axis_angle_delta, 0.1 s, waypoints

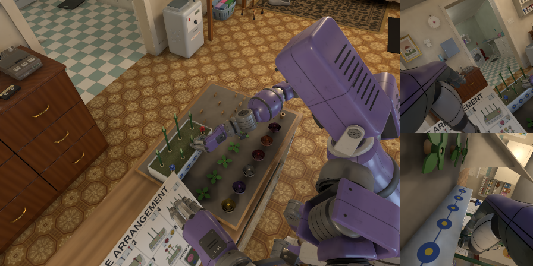R 576 5 82, 93 13 -34, -11 99 7, 0, tips 15 38 124, 16 56 126, 7 44 70, -10 41 62. L 343 350 352, 40 -26 -88, -83 29 -47, 96, tips 15 12 123, 21 -106 124, 4 -106 125, -13 -107 122. Base. Camera 223 503 909, 33 -52 -78, -88 -46 -7

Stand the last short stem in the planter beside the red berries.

right position: -0.3 0.1 0.2; thumb: 0.0 -0.1 0.0; index: 0.0 0.2 0.0; middle: 0.0 0.0 0.1; ring: 0.0 0.0 0.0
left position: 0.0 -0.1 0.0
base: 0.0 0.0 0.0
